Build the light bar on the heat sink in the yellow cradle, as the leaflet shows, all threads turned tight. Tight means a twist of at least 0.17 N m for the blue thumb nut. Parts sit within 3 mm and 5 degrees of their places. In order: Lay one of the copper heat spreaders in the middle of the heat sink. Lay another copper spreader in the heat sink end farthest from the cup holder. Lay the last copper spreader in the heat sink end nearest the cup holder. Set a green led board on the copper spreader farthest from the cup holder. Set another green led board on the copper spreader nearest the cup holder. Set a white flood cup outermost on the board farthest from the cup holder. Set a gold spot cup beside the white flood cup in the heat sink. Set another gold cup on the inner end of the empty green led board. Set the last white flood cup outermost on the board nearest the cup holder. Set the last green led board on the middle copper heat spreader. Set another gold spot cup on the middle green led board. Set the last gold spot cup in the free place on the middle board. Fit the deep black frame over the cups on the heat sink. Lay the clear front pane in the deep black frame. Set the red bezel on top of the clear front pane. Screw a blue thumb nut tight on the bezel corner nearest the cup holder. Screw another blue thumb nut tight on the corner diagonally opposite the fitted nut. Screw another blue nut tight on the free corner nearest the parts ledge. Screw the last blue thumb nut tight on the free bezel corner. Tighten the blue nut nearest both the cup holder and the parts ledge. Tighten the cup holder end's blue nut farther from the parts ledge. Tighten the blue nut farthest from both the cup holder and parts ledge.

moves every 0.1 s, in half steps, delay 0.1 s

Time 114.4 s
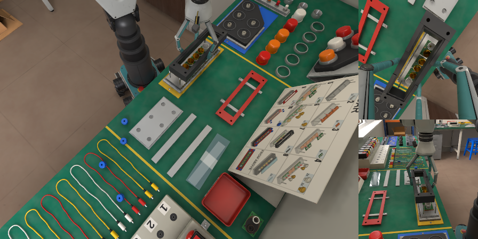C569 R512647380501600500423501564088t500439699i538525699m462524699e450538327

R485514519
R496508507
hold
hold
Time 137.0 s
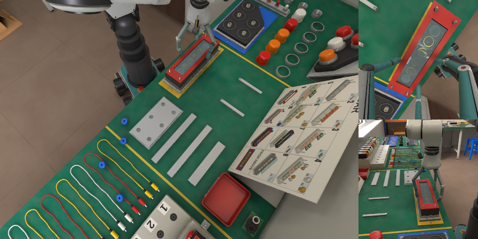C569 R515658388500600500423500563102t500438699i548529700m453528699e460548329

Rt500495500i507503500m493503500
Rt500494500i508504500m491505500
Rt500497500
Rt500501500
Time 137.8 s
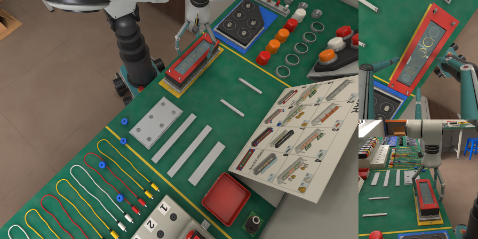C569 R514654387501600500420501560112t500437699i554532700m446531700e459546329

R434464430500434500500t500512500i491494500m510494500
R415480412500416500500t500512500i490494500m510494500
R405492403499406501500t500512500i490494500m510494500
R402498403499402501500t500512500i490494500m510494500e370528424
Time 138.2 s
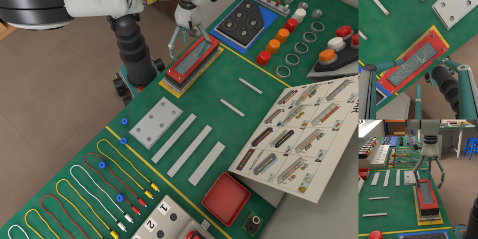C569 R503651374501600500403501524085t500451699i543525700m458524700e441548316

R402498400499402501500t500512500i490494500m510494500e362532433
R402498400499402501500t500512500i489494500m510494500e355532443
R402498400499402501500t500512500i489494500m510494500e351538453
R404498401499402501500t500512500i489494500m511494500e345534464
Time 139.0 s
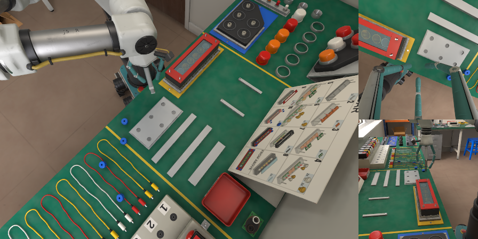C569 R470651339501600500437501422035t500476699i521512699m479512698e390560302

R402510403499412501500t500506499i492496499m507496499e355540521
R406518401499406501500t500500501i501500500m500500501
R414534411497404503500t500499501m499501501
R428550425499412501500
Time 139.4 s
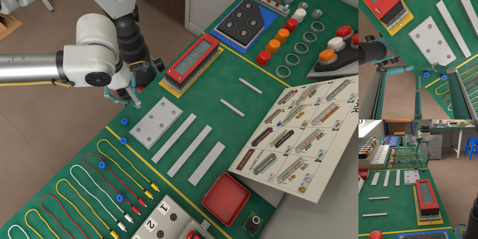C569 R453654322501600501485501401033t500477700i520511699m480511699e367567306

R447560446499434501500
R468558467499460501500
R487546487
R497528497
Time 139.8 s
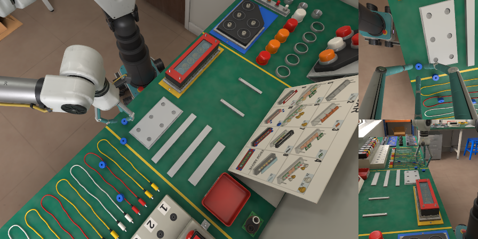C569 R446664315500600501515501401036t500475700i521512699m479512700e359574308

R501514501
hold
hold
hold
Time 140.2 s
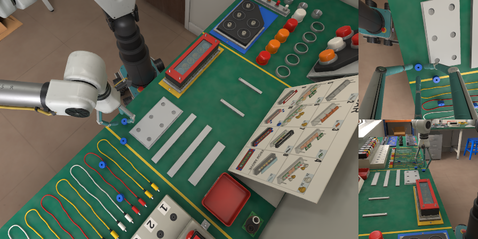C569 R446666315500600500515500401036t500475700i521512699m479512700e360574308

R500510503
R500522503
R500530503e501508499
R501530501t500503500i498499500m502498500
R501522501t500506500i496498500m504497500
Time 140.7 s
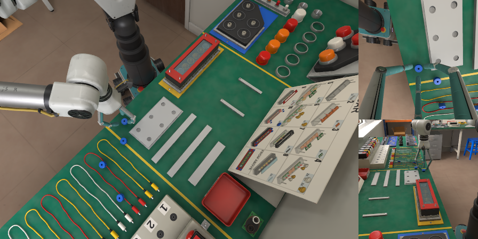C569 R446670315500600500515500401035t500476700i521512699m479512700e361575307

R501516501m504497500
Rt500506500i496498500m505498500
Rt500506500i496498500m505498500
Rt500506500m505498500
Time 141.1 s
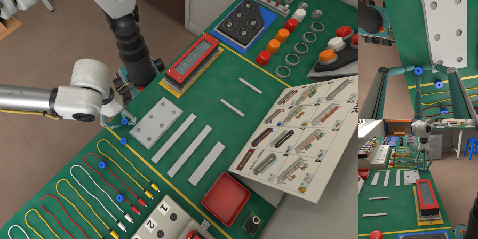C569 R446672315500600500515500401024t500483700i517510699m484509700e361576307

Rt500502500i499500500m501499500
Rt500505498i494496498m506495497
Rt500508496i489493496m511492495
hold
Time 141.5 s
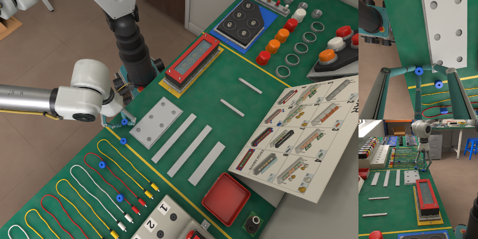C569 R446672315500600500515500401020t500485699i516509699m486508699e361576307

Ri489494496m510494496
R501490504t500507498i489495496
R501474504
R506446506
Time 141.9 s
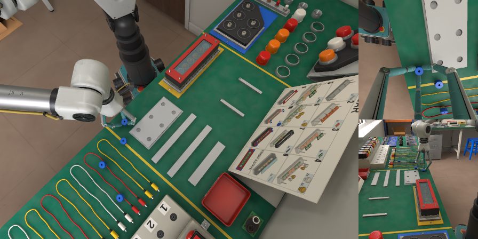C569 R446672315500600500515500401019t500486699i516509699m486508699e361576307

R513420510
R527404521500490500500
R546406533500470500500e532456492
R564418546500444500500e561458483
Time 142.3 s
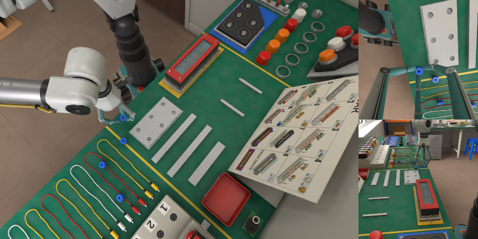C569 R448659316500600500518500402020t500486699i516509699m486508699e363571307

R583434555500418500500e583460477
R596452565500402500500e603470474
R606468569500398500500e621476475
R610480576500400500500e631484479
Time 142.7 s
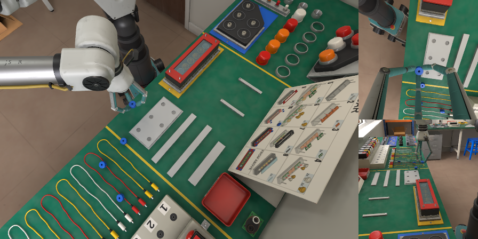C569 R462649325500600500560500420020t500486699i516509699m486508699e380564303

R613492576500404500500e637494485
R613494576500404500500e636500492
R610498576500404500500e636504501
R607498573500410500500e627508506
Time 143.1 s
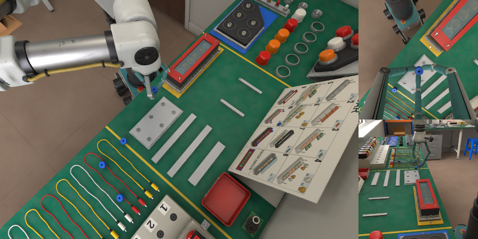C569 R481647338500600500594500466020t500486699i516509699m486508699e405562301

R602500570500420497500i489496496m511495496e618508514
R584504559500434497500
R562510543500444497500
R537512525500458500500
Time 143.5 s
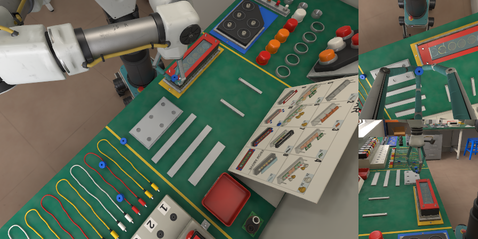C569 R497648349500600500599500511020t500486699i516509699m486509699e423564304

R517512514
R506508506500490500500
hold
hold
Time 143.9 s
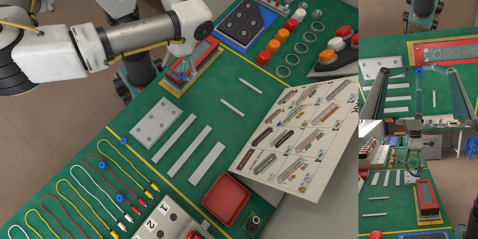C569 R501650351500600500597500525020t500486699i516509699m486509699e426565304

hold
hold
R493504510
R488510516
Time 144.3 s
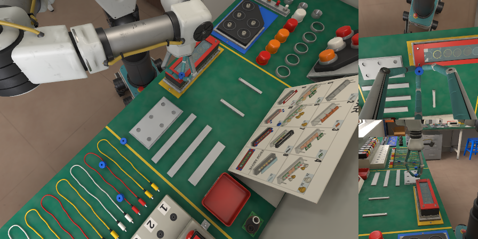C569 R500651351500600500597500525020t500486699i516509699m486509699e426565304

R488514516
R493512510t500506499
R499512504
R500510503
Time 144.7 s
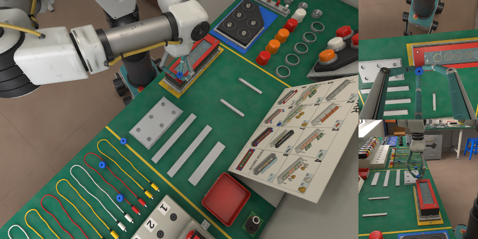C569 R499653352500600500597500525020t500486699i516509699m486509699e426566304

R501510504
R501510504
hold
hold
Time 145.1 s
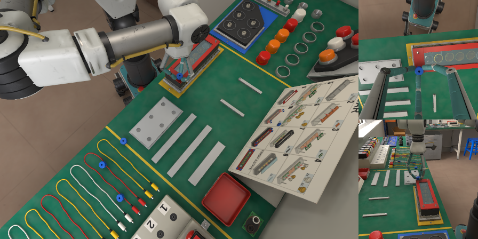C569 R499655352500600500597500525020t500486699i515509699m486509699e427568304

hold
R500498503500550500500
R500498503500598500500e497484503
R500498506500638500500
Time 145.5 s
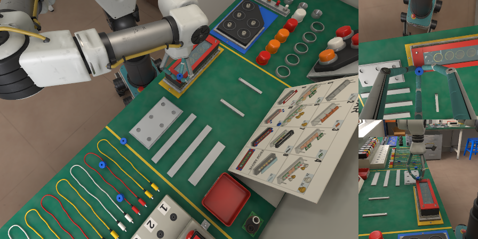C569 R499655353500600500600500503020t500486699i516509699m487510699e427567304

R500498506499648499500
R502498507499652499500i487497496e499478504
R503498506500654500500
R503498506501654499500e502478507
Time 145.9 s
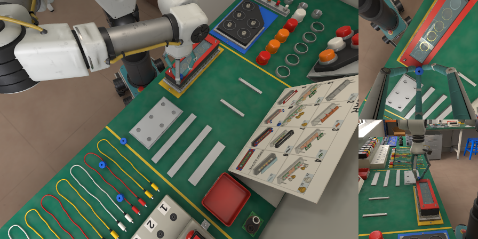C569 R499655353500600500567500426019t500486699i516509699m486509699e427563305

R504498504501654499500
R503498503501654499500e500474508
R504498501500654500500
R504498501500654500500
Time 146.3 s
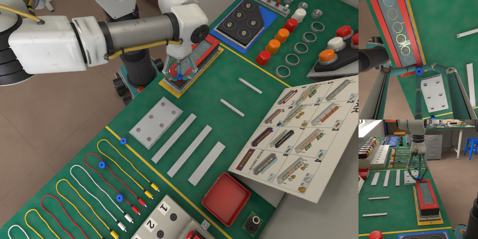C569 R499655353500600500473500404019t500486699i516509699m486509699e428558306

R504498501500652500500e504470510
R503498500500652500500
R503498500500654500500
R503498500500654500500e503468514
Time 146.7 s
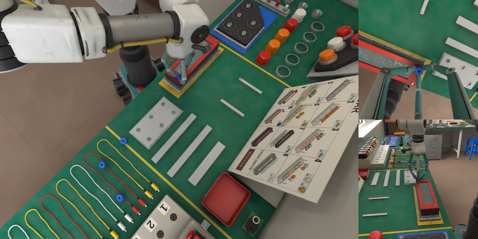C569 R500655353500600500408500460019t500486699i515509698m486509699e429553308

R501498499500654500500i488498497
R500498500500654500500e503458520
R500498500500654500500
R500498500500652500500
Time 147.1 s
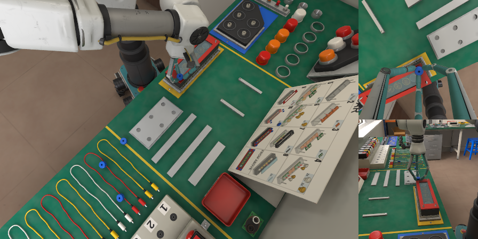C569 R500655353501600500411500546020t500486699i515509699m486509699e429546312

R499498501500652500500
R499498501500652500500e508456527
R499498501500654500500
R497498503500654500500
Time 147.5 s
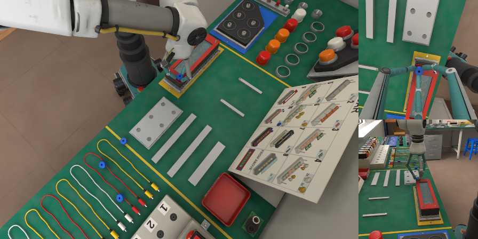C569 R500655352501600500480500598020t500486699i515510699m486509699e431539316

R497498503500654500500e512452537
R497498503501654501500
R499498504501646501500t500504498i491498497m508495497
R499498504500606500500t500501499i497499499m503498499
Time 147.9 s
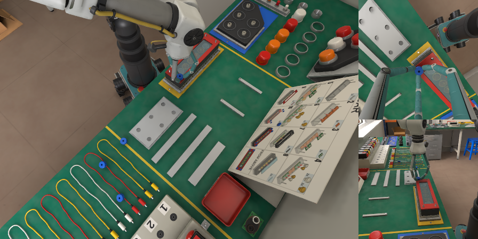C569 R499655352500600500554500584020t500486699i515509699m486509699e433530323

R500498503500560500500t500499500i501500500m500501500
Ri501501500m499501500
Rt500498500i502502500m498501500
Rt500498500i502502500m498501500
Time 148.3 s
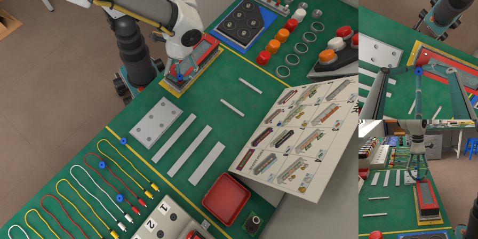C569 R499655352500600500574500567023t500484699i517510699m484510699e434528325

Rt500496500i503502500m497502500
Rt500495500m498501500
Ri501500500
R500498503500474500500m499500500
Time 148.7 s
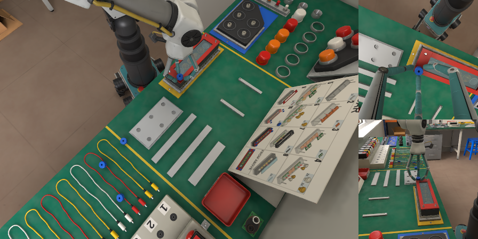C569 R499655352500600500574500567031t500479699i520512699m482512699e434528325

R501498504499428499500t500499500
R501498504499386499500
R503498503499362499500e485546461
R500498503499354501500i500500501
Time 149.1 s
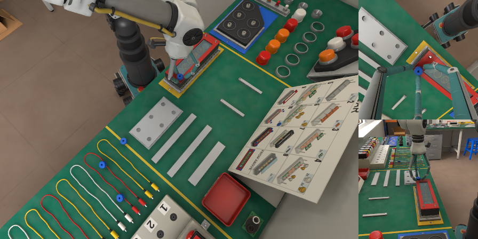C569 R499655353501600500520500598032t500478699i520511699m481512699e432533320

R501498504499352501500
R501498504499352501500
R501498504499352501500e490548468
R500498503499352501500
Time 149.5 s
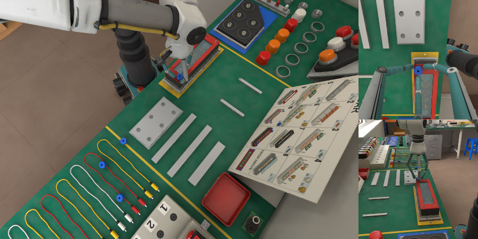C569 R499655353500600500448500585032t500478699i520511700m481512699e430542314

R501498504500352500500
R501500504500352500500e491540478
R501500501500352500500
R501498501499352499500
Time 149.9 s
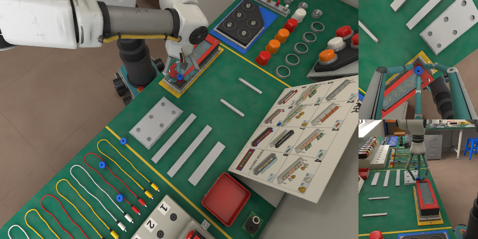C569 R500655353500600500401500516032t500478699i520511700m481512699e429548311

R500498503497352500500
R500498503499352501500e495536485
R500498503499352501500
R501498501500352500500
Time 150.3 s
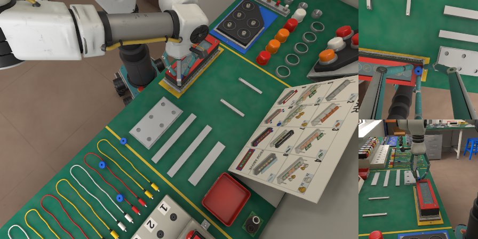C569 R499655353500600500424500435032t500478699i520511700m481512699e428554308

R501498501500352500500e491534486
R500498503500352500500
R501498504499352501500
R501500504499352501500e497524492
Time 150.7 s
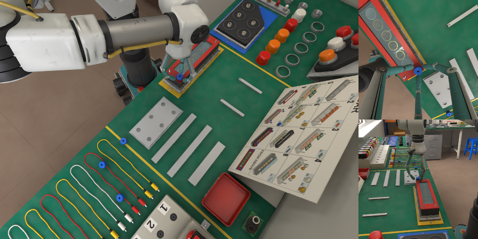C569 R499655353500600500499500400032t500478699i520511700m481512699e428560306

R501500501499352501500
R501498501500352500500
R500498503500352500500
R500498503500352500500t500505500i495497500m504497500e491522492
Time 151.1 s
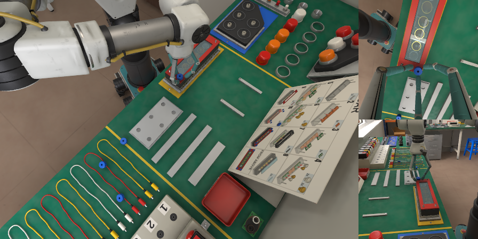C569 R500655353500600500575500434032t500478699i520511700m481512699e427564305

R500498503499352501500
R500498503497378500500i495497500
R500498503499424501500t500505500i495497500m504498500
R500498503500466500500t500499500i495497500m504498500
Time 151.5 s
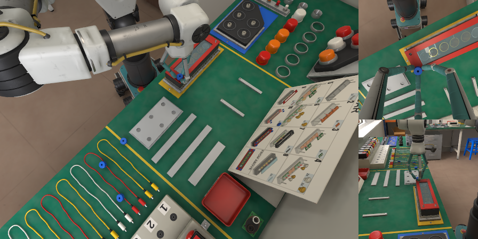C569 R499655353501600500600499501022t500482700i515509700m484509700e427567304

R501498501t500501500i498498499m501500500
Rt500504498i493494496m506497497
Rt500510497i488492495m511494496
R500498503500508500500t500509497
R500498503500548500500i488493496m510495497
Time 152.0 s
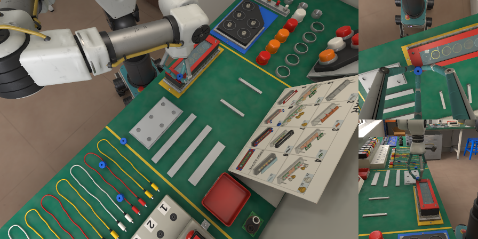C569 R500655353501600500600499505020t500483699i514509700m486507699e427567304

R500498503500594500500e501488504
R500498503500630500500t500505499i492496497m506497498
R500498503500642500500e500478506
R500498503500646500500m506496498
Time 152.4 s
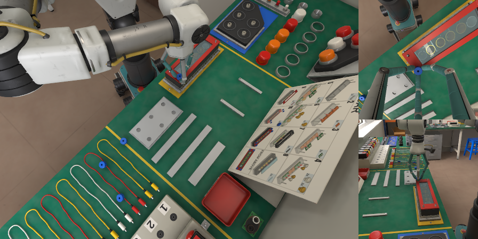C569 R499655353500600500584500445020t500484699i514509700m486508699e427565305

R500498503500648500500i491495497e502476507
R501498504500648500500
R501498504501648499500
R500498503501648499500e500474508
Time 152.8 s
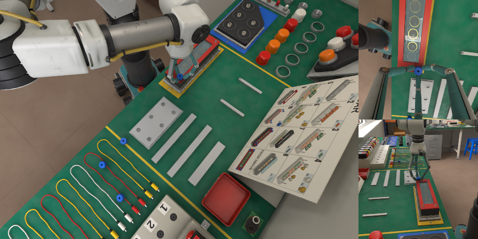C569 R499655353500600500524500403020t500484699i514509700m486508699e428560306

R500498503500648500500
R501498501500648500500
R503498503500648500500
R500498503499648499500e499468510
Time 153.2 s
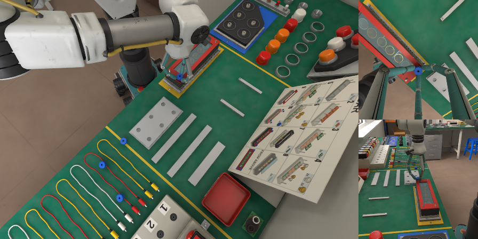C569 R499655353500600500434500425020t500484699i514509700m486508699e428556307

R500498503500648500500
R501498504500648500500i490496497
R501498504500648500500e505466515
R501498501500648500500
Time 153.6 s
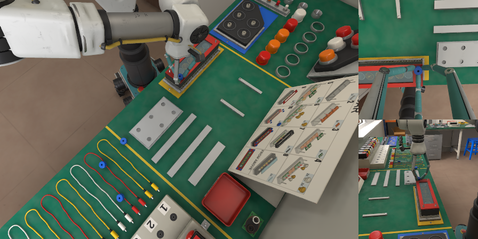C569 R499655353500600500400500501020t500484699i514509700m486509699e429550310

R500498503499648499500
R500498503500648500500e502462518
R500498503500648500500
R501498501500648500500
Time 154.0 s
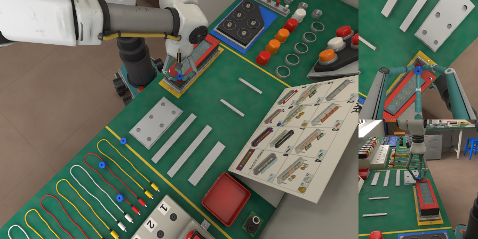C569 R499655353500600500436500577020t500483699i514509700m486508699e430543313

R500498503500648500500e508454530
R500498503500648500500
R500498503500648500500
R500498503500646500500
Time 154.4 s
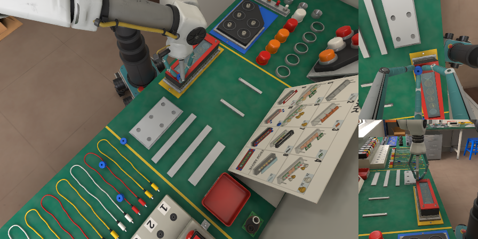C569 R499655353500600500516500599020t500483699i514509700m486508699e432535319

R500498503500640500500t500504499i493497498m504496499
R500498503499602499500t500501499i498499499m501499499
R501498501499558499500t500499500i501500500m500501500
Rt500499500i501501500m499501500
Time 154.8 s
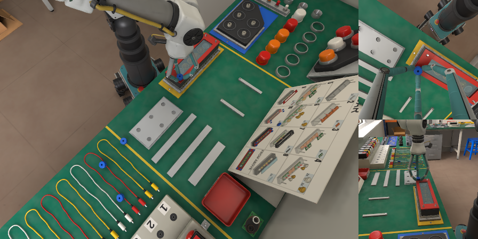C569 R499655353500600499572500569022t500482699i514509700m485509699e434529325

R501498501t500498500i502501500m499501500
Rt500498500i502502500m498501500
Rt500496500i503502500m497502500
R500498503500500500500i503502500
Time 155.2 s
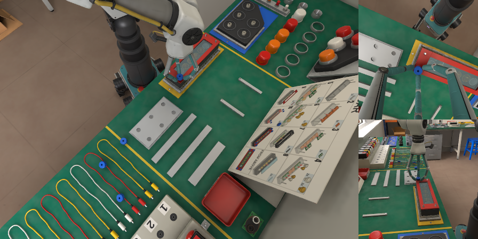C569 R500655353500600499574500567027t500480699i517511700m483510699e434528325

Ri502500500m498501500
R500498503501474501500
R500498503501428501500m499500500
R501498501501386501500
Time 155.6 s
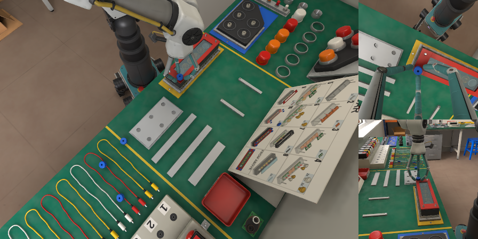C569 R499655353500600500564500577031t500478699i519511700m481511700e433530323

R501500501500362500500e484550456
R500500503500354500500
R499500504500352500500
R500500503500352500500
